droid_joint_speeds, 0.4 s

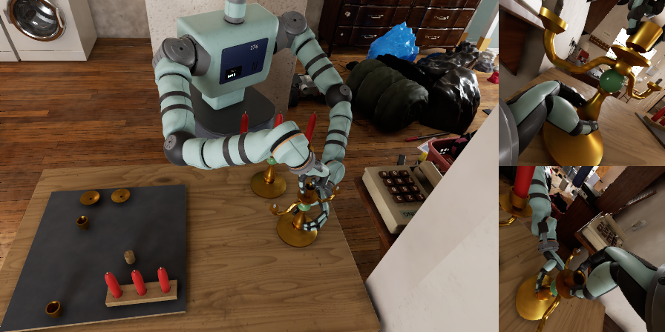R joints 65 39 -24 80 108 -103 9, 584 -142 189, -1 0 -100, 47 88 0, 14, tips 8 20 105, 16 55 105, 5 38 58. L joints 69 18 -79 57 31 12 113, 585 -138 51, -14 -95 -26, -99 15 0, 32, tips 14 -15 105, 18 -59 105, 4 -60 105. Torso joints 257. Base. Camera 884 -623 790, -53 47 -71, 61 79 7

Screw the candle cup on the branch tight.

[0.00, 0.00, 0.00, 0.00, 0.00, 0.00, 0.00, 0.76, 0.002, -0.036, 0.005, -0.007, 0.035, 0.005, 0.000, 0.000, 0.000, 0.00, 0.00, 0.00, 0.00, 0.00, 0.00, 0.00, 0.79, 0.000, 0.000, 0.000, 0.000, 0.000, 0.000, 0.000, 0.000, 0.000, 0.000, 0.000, 0.000, 0.000]
